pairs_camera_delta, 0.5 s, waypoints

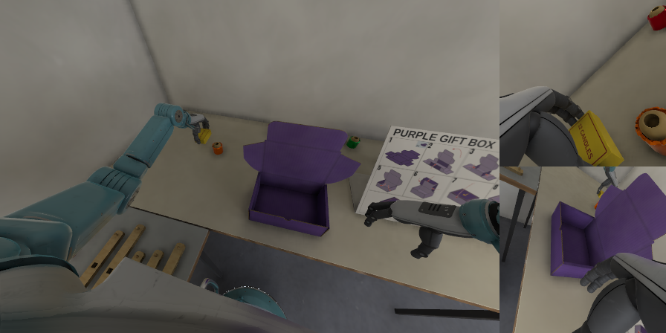R 325 158 380, 8 72 69, -61 -51 61, 80, tips 15 0 125, 21 94 125, 4 94 126. L -216 -146 761, 3 55 84, -25 82 -52, 71, tips 15 -3 124, 21 -89 125, 4 -90 125. Base. Head 17 50. Camera 1334, 0 -64 -77

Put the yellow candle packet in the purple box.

R: position x=+0 y=+0 z=+0 grip=+1 thumb thumb_x=+1 thumb_y=-1 thumb_z=+0 index index_x=+0 index_y=-1 index_z=+0 middle middle_x=+0 middle_y=+0 middle_z=+0 | L: position x=+62 y=+110 z=-154 rotation rx=-0.1 ry=-0.8 rz=-0.7 grip=-15 thumb thumb_x=+1 thumb_y=-13 thumb_z=+0 index index_x=+0 index_y=+9 index_z=+0 middle middle_x=+0 middle_y=+4 middle_z=+0 | base forward=+0 left=+0 turn_left=+0.0
